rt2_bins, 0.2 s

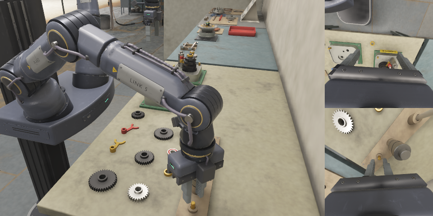R 631 -379 912, 1 0 -100, 71 70 1, 24. L 283 376 1068, 0 0 -100, 0 100 0, 110. Base. Camera 679 -784 1358, -25 84 -49, 96 29 0

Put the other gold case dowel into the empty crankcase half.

0 129 129 128 128 128 128 200 128 128 128 128 128 128 0 128 128 128
